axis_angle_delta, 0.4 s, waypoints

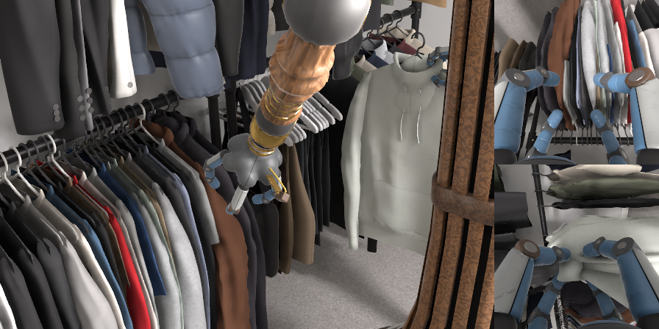R 282 -468 1065, 91 -7 -41, -24 73 -64, 44, tips 0 -27 175, 31 -4 176, -3 37 177, -36 0 178. L 332 381 987, 57 -12 -82, -42 81 -41, 79, tips 0 50 179, 50 0 179, 0 -49 179, -50 0 179. Camera -543 1227 1636, 63 -64 -43, -73 -68 -5

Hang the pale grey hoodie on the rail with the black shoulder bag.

right position: 16.2 0.1 -2.7; rotation: -0.14 -0.75 -0.65 0.7; gripper: 2.9; thumb: -0.2 1.2 -0.7; index: -1.8 0.8 -0.8; middle: 0.1 -2.9 -1.4; ring: 3.3 -0.1 -1.9
left position: 0.1 -0.1 0.0; rotation: -0.18 0.98 -0.02 0.1; gripper: 8.0; thumb: 0.0 0.0 0.0; index: 0.0 0.0 0.0; middle: 0.0 0.0 0.0; ring: 0.0 0.0 0.0
